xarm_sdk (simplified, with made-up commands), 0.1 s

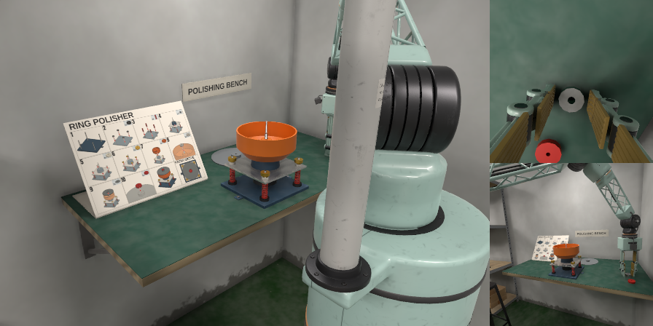R 648 -714 26, 0 0 -100, 33 -95 0, 50. Base. Camera -265 608 625, 68 -62 -39, -67 -74 1
arm.set_servo_cartesian([648.4, -714.2, 25.6, 179.9, 0.1, 19.1])
arm.set_gripper_position(241)
base.move(0.0, 0.0, 0.0)

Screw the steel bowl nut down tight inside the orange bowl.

arm.set_servo_cartesian([648.5, -714.3, 25.8, 179.9, 0.2, 19.5])
arm.set_gripper_position(106)
